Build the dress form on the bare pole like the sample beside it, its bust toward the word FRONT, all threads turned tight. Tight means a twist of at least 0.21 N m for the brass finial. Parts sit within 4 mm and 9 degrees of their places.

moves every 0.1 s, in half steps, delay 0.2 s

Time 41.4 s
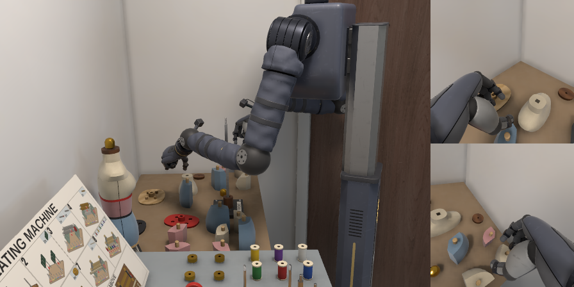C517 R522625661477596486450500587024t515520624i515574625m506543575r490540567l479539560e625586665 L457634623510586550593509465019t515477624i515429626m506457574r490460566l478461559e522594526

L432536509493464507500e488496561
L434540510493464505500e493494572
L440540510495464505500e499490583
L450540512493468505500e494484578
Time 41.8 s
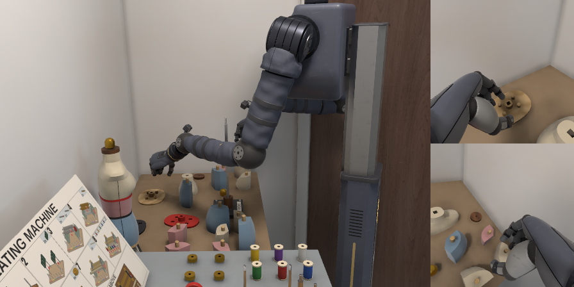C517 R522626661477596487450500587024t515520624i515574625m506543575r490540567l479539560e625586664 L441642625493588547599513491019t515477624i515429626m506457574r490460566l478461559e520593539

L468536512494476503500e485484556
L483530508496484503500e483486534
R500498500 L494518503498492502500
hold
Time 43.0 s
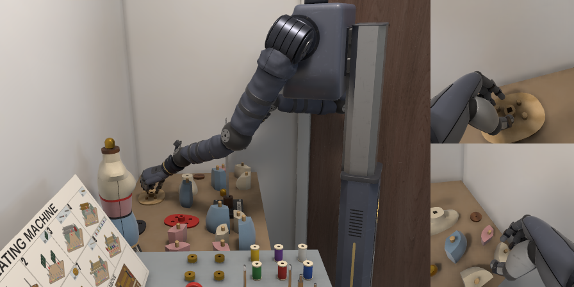C517 R522626661477596487450500587024t515520624i515574625m506543575r490540567l479539560e625586665 L431660631482589541598516510019t515477624i515429626m506457574r490460566l478461559e511584559

Le489486519
hold
Lt499501500
Lt499497500i500505500
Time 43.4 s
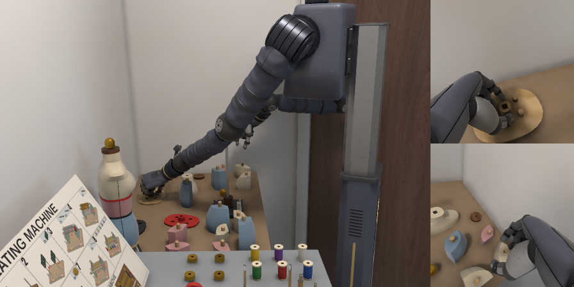C517 R523625661477596487450500587024t515520624i515574625m506543575r490540567l479539560e625586665 L431663631482589541598516510018t516476624i515429626m506457574r490460566l478461559e508580564

Lt499496500
Li500506500
Lt499497500i500506500
Lt499497500i500506500
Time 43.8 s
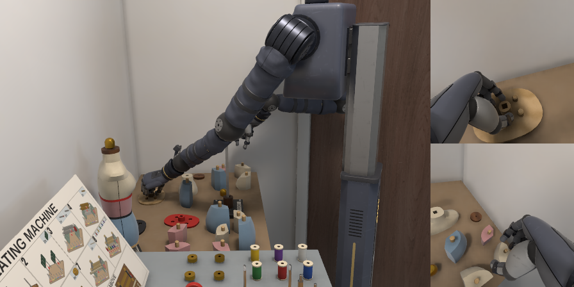C517 R523625661477596487450500587024t515520624i515574625m506543575r490540567l479539560e625586664 L431663632482589541598515510013t517473624i516434626m506457574r490460566l478461559e508581564

Li500502499
Li500504499
Lt499493498i501509497m500500498r500500498l501500499
Lt499488497i502515496m500500497r500500497l501500497
Lt500487496i503515495m500500497
Lt500487496i503515495m500500497r500500497
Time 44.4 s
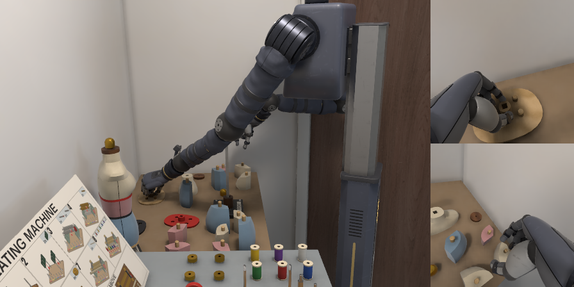C517 R522625661477596487450500587024t515520624i515574625m506543575r490540567l479539560e625586664 L431663632482589541598515510009t517471624i515438625m506456572r490460564l479460557e508580564

Li502515495m500500497r500500497l500500498
Lm500500497l500500498
L500502498m500500497r500500497l500499498
hold
Lm500500497r500499497l500499498
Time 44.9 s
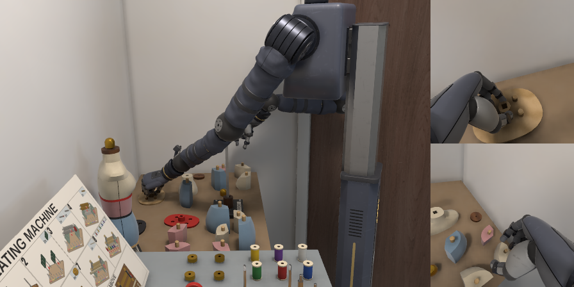C517 R522625661477596487450500587024t515520624i515574625m506543575r490540567l479539560e625586664 L431663632482589541598515510009t517471624i515438625m507456568r490460560l479460555e508580564

L500498498
L500476498t499487497m500500497r500499498l500499498e506518467
L500452498t499489497i502512496m500499498l500499498e502526442
L508446501500510500500t499493499i501508498m500499498r499499499e493520432
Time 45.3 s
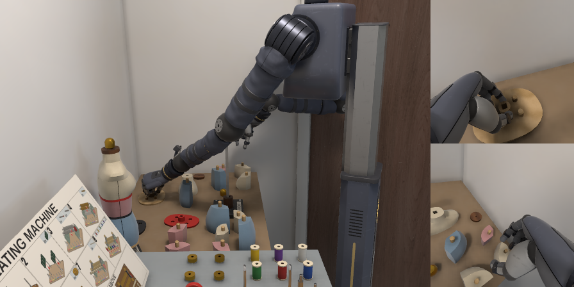C517 R522626661477596486450500587024t515520624i515574625m506543575r490540567l479539560e625586664 L431661631482589541598516510009t516471624i515438625m507456565r490459558l478459553e509582561

L512450502500522500500t501493499i501507499r499498499e486512434
L514450502500530500500t501491498i501508498e480504433
L518448502502536500500t502489497i502510497e473496432
L522450503502538500500t501488497i502511496e468490435
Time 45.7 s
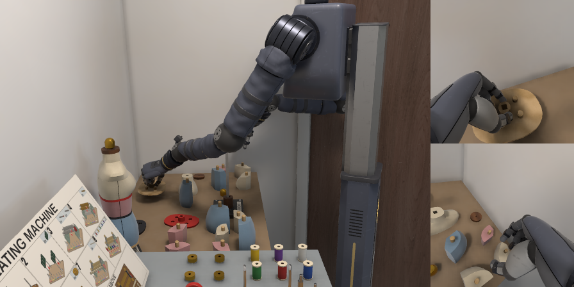C517 R522625661477596487450500587024t515520624i515574625m506543575r490540567l479539560e625586665 L433650631487590543599516497010t515472624i515438626m507455563r490458556l478458551e506585546

L524450503500538500500t501487496i502512496e463482443
L526450505500538500500t501485496i502514496
L524448505502538500500
L524448503500538498500r500499499
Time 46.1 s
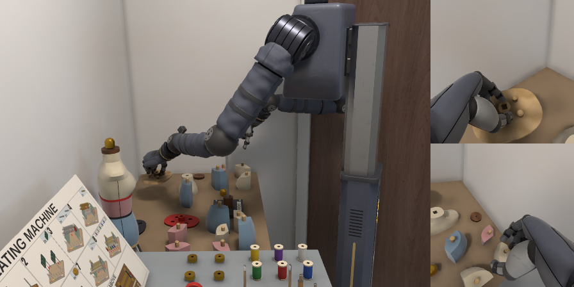C517 R522625661477596487450500587024t515520624i515574625m506543575r490540567l479539560e625586665 L439639632499589545594516469009t516472624i516438625m507455563r490457556l478458551e498582533

L524448503500538498500i502514495
L524448505500538498500
L522450505500538500500
L522448505502538500500
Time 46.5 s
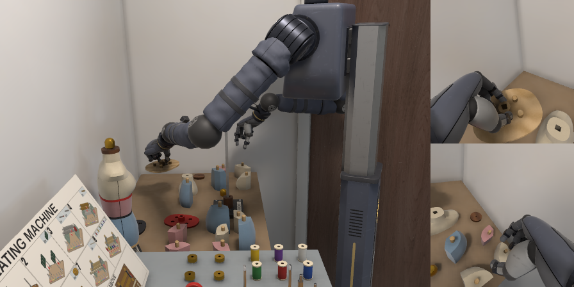C517 R522625661477596487450500587024t515520624i515574625m506543575r490540567l479539560e625586665 L445628633513589543581516444009t516472624i515439626m507455563r490457556l478458551e487571525

L524448505502538498500
L522446505500536498500
L520448505500536500500
L522448505500538500500
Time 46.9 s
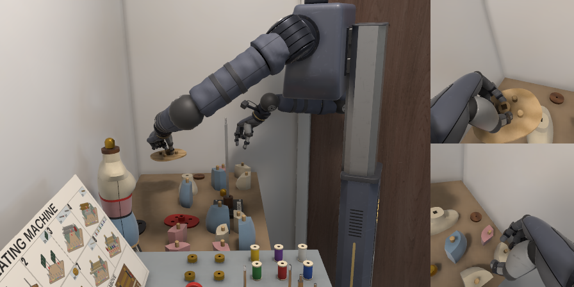C517 R522626661477596487450500587024t515520624i515574625m506543575r490540567l479539560e625586665 L451617634524589538562516423009t516472624i515439625m507455563r490457556l478458551e476555523

L524448505500538500500
L525446507500538500500
L527446508500538498500t502488497i502511497
L525448507500538498500t502486496i502512496
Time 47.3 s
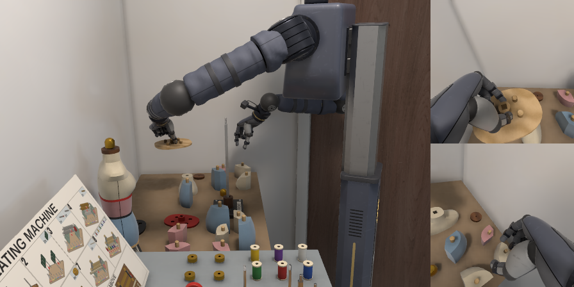C517 R522626661477596487450500587024t515520624i515574625m506543575r490540567l479539560e625586665 L457606634534590529538516409009t516472624i515439625m507455563r490457556l478458551e472549524

L525450507500538500500t502485496i502513496
L528450506500538500500e491482525
L526450505500536500500e490480529
L528450506500536500500e492480533
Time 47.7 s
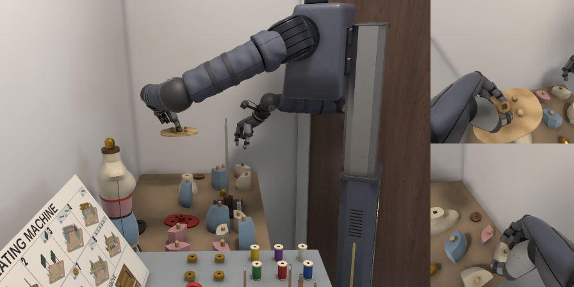C517 R522626661477596487450500587024t515520624i515574625m506543575r490540567l479539560e625586665 L463595635541589519510516402009t516471624i516438626m507455563r490457556l478458551e471547529

L528450506500538500500e493480537
L528452504500538500500e493478539
L530452500500538498500
L533454496500536500500
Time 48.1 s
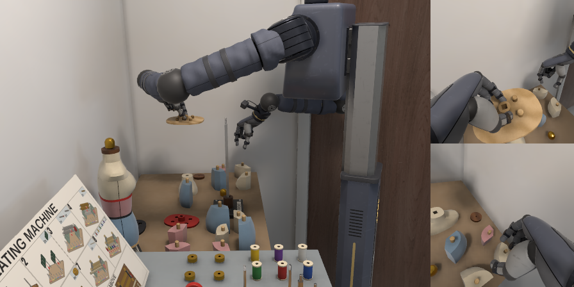C517 R522625661477596487450500587024t515520624i515574625m506543575r490540567l479539560e625586665 L469584636544589506482516403009t516471624i515438626m507455563r490457556l478458551e469542536

L534458490500536500500
L536460485500538500500
L537464481498538500500
L538470475498536500500
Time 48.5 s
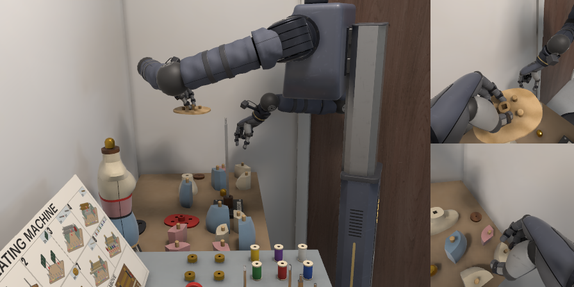C517 R522626661477596487450500587024t515520624i515574625m506543575r490540567l479539560e625586665 L477575633544589494456516412009t516471624i515438626m507455563r490457556l478458551e469539543

L538476469500536498500
L539482463500538498500e497488506
L537486460500538500500
L536490458500538500500
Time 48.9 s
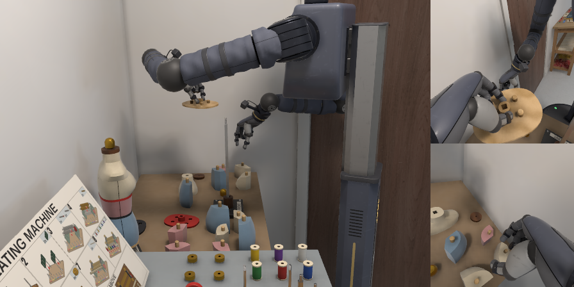C517 R522626661477596487450500587024t515520624i515574625m506543575r490540567l479539560e625586665 L485569626541589482433516428009t516471624i515438626m507455563r490457556l478458551e468536545

L534496458498536500500e498492500
L534498456498536500500e498492500
L534498454500538500500e498494498
L534502454500538500500
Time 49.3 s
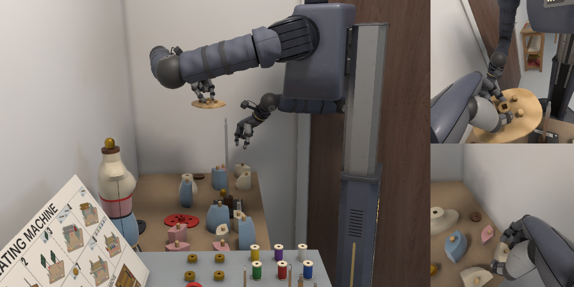C517 R522625661477596487450500587024t515520624i515574625m506543575r490540567l479539560e625586665 L493568616534589471415516449009t516471624i515438626m507455563r490457556l478458551e468534544

L534502456498536500500
L534504456498536500500
L534508456500536498500
L531510460500534498500
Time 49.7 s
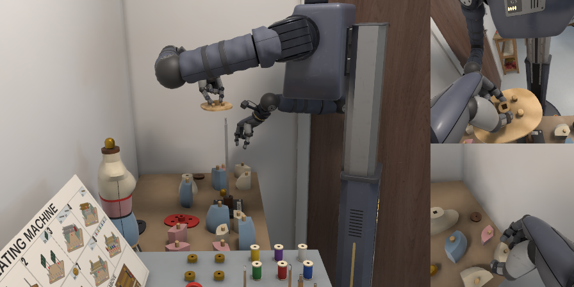C517 R522626661477596487450500587024t515520624i515574625m506543575r490540567l479539560e625586665 L500568606524589462404515475009t516471624i515438626m507455563r490457556l478458551e468535544

L526514467500528500500e498492502
L517518478500518500500e496486499
L510520487e498494498
L505512495t502488497i502511497e499496496
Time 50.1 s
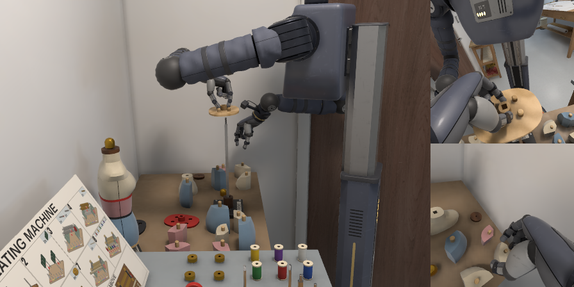C517 R522626661477596487450500587024t515520624i515574625m506543575r490540567l479539560e625586665 L505572599516589458401516496009t516471624i515438626m507455563r490457556l478458551e468535544

L501504496t502492498i501507498
Lt501494498i500505498m500500501r500501501
Ll501500501
Lm500500502l501501501
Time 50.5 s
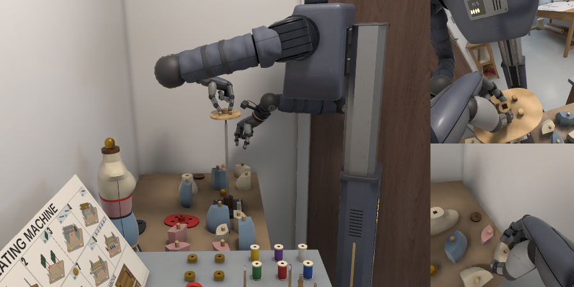C517 R522626661477596487450500587024t515520624i515574625m506543575r490540567l479539560e625586665 L505573598516589458401516496010t517472624i515438626m507455563r490457556l478458551e468534543

Li501506499r500500501e494468503
Le489436507
Lt500493499i501507499l500500501e491424511
L502500502500500500500t500494499e496430518
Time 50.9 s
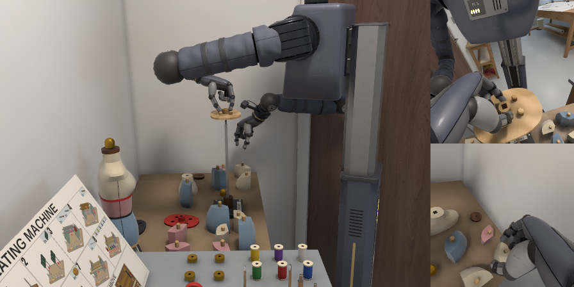C517 R522625661477596487450500587024t515520624i515574625m506543575r490540567l479539560e625586665 L505573598516589458401516496010t517471624i515437626m507455565r490458557l479459552e466527543

Re500500500 Le500428518
Le504424519
Le507430521
Lt499494499e513432528
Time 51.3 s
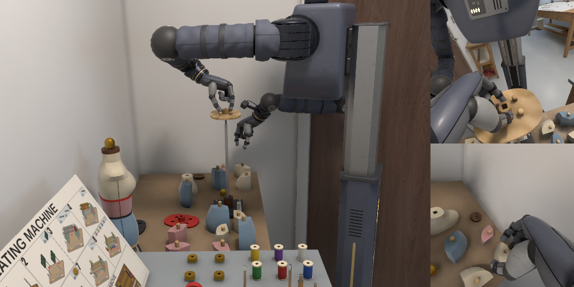C517 R522626661477596487450500587024t515520624i515574625m506543575r490540567l479539560e625586664 L506574598516589458401516496010t517472624i515437626m507455565r490458558l478459553e466511547

Le516434528
Le522434533
Le526436536
Le521456527
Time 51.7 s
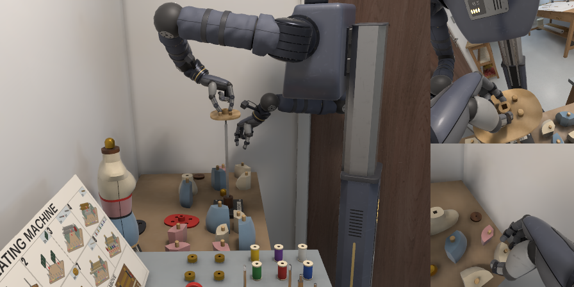C517 R522626661477596487450500587024t515520624i515574625m506543575r490540567l479539560e625586665 L506574598516589458401516496010t516472624i515438626m507455565r490458558l478459553e470497554

hold
L498500498
hold
hold
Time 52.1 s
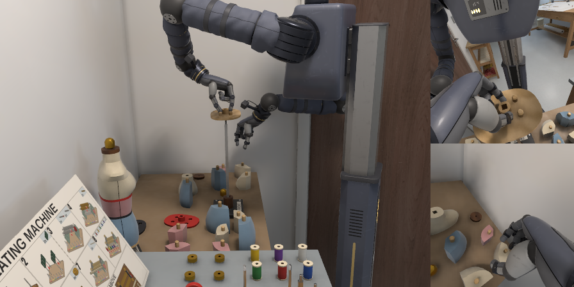C517 R522626661477596487450500587024t515520624i515574625m506543575r490540567l479539560e625586665 L506573598516589458401516496010t516472624i515438626m507455565r490458558l478459553e472491557

L504502499499500504500
L506504497499498506500e497502494
hold
hold
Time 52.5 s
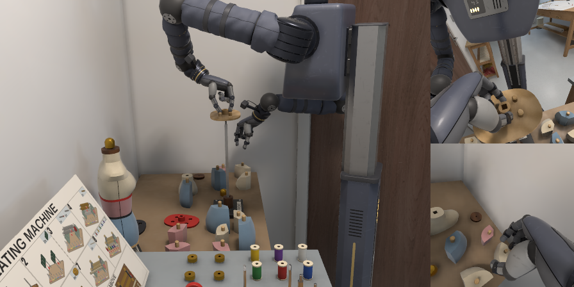C517 R522625661477596487450500587024t515520624i515574625m506543575r490540567l479539560e625586665 L506574597514590458401514495010t516472624i515438626m507455565r490458558l478459553e472491556

L498500498
hold
hold
hold
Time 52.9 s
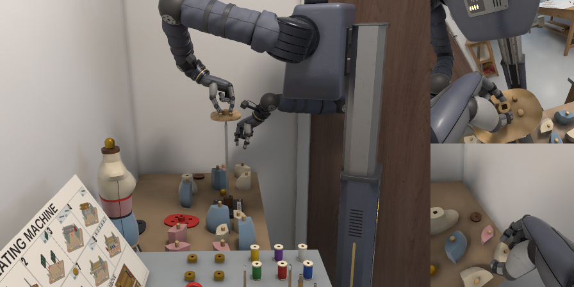C517 R522626661477596487450500587024t515520624i515574625m506543575r490540567l479539560e625586665 L506574597514590458401513495010t516472624i515438626m507455565r490458558l478459553e472491556

L500502500498500502500t501493498i501506498e496512499
L500508500e493520495
L500514498500500500500e491524493
L500518500e493524495
L500522500e494524499
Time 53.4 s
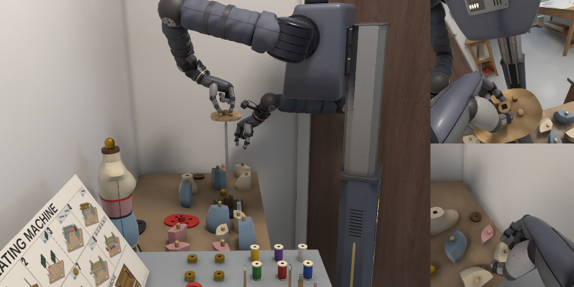C517 R522626661477596487450500587024t515520624i515574625m506543575r490540567l479539560e625586665 L506575597514589457401513495010t517472624i515437626m507455565r490458558l478459553e470495555

L500522500e494528501
L500524500e492532497
L500526500e493534495
L500530498e491544491
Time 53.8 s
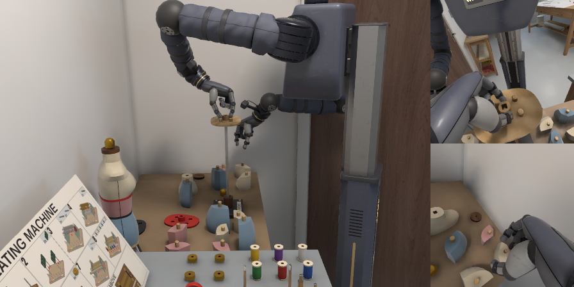C517 R522625661477596487450500587024t515520624i515574625m506543575r490540567l479539560e625586665 L506580597514589457401513495010t517472624i515437626m507455565r490458558l478459553e469501555

L500544500e491560491
L500560500e493574493
L500574500e497594490
L500584500e504594497
